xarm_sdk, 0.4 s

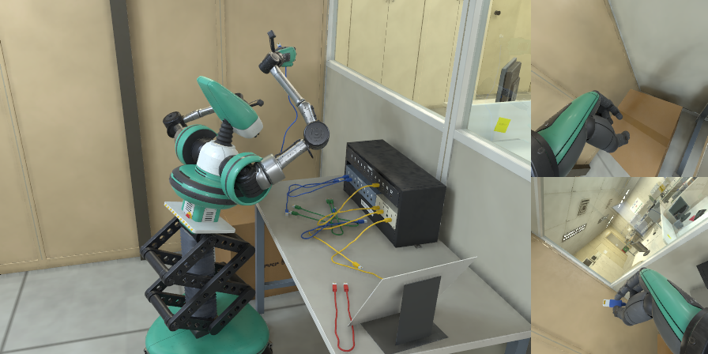R 439 71 1419, 34 94 -1, 94 -34 2, 2, tips 10 34 124, 16 57 126, 6 45 63, -10 43 56, -22 42 51. L 490 345 962, 14 -17 -98, -76 -65 0, 14, tips 15 -27 124, 15 -68 126, 6 -43 74, -10 -40 66, -21 -39 59. Base. Camera -783 -1624 1776, 51 76 -41, 83 -56 0
right.set_servo_cartesian([439.1, 71.0, 1418.6, 106.1, -88.9, 143.9])
right.set_gripper_position(18)
right.move_thumb(10.2, 33.9, 124.1)
right.move_index(16.3, 56.8, 125.6)
right.move_middle(6.3, 45.1, 62.8)
right.move_ring(-9.7, 43.1, 55.8)
right.move_little(-22.0, 41.6, 50.9)
left.set_servo_cartesian([490.0, 345.0, 961.6, 179.8, -12.7, -49.7])
left.set_gripper_position(122)
left.move_thumb(15.1, -26.6, 124.0)
left.move_index(15.1, -67.6, 125.6)
left.move_middle(6.5, -43.1, 74.3)
left.move_ring(-10.1, -39.9, 65.8)
left.move_little(-21.5, -38.5, 59.4)
base.move(0.0, 0.0, 0.0)

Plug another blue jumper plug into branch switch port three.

right.set_servo_cartesian([439.0, 71.1, 1418.7, 106.4, -88.9, 143.6])
right.set_gripper_position(0)
right.move_thumb(13.7, 46.9, 120.1)
right.move_index(18.1, 45.1, 121.8)
right.move_ring(-9.9, 42.6, 56.1)
right.move_little(-21.5, 41.2, 51.7)
left.set_gripper_position(123)
left.move_thumb(15.2, -26.4, 124.1)
left.move_index(15.0, -67.9, 125.5)
left.move_middle(6.4, -43.2, 74.5)
left.move_ring(-10.1, -39.9, 65.5)
left.move_little(-21.2, -38.5, 59.4)
